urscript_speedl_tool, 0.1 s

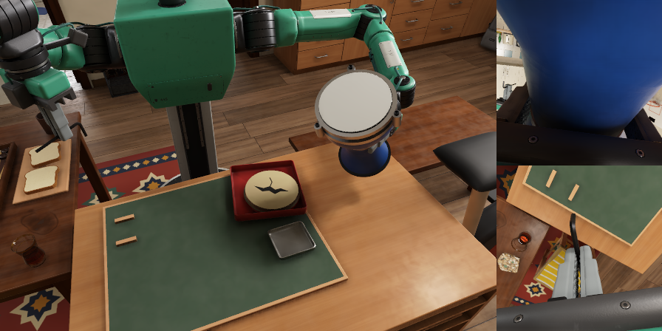R -350 357 492, 1 100 0, 86 0 -51, 4. L 256 551 686, -70 24 -67, 70 2 -72, 82. Base. Camera 753, -3 68 74, 100 4 0

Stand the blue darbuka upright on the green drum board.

speedl(in_tool([0.000, 0.000, 0.000, 0.01, 0.00, -0.91]), a=5) # right
rq_move(255) # right
speedl(in_tool([-0.034, -0.059, 0.092, 0.53, -0.20, 0.12]), a=5) # left
rq_move(86) # left
set_base([0.000, 0.000, 0.00])
